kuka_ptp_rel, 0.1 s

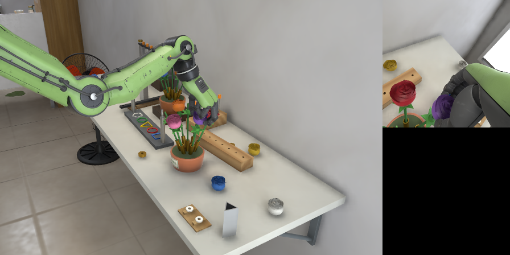R joints 41 21 67 -94 75, 634 -381 1065, 16 31 -94, 13 -95 -29, 35, tips 15 21 124, 24 72 125, 6 71 125, -10 43 56. Torso joints 881. Base. Camera -120 -930 1492, 71 55 -45, 62 -79 2

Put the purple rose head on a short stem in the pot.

PTP_REL {A1 -0.07, A2 -0.12, A3 -0.29, A4 0.41, A5 -0.14}
GRIP(20.4)
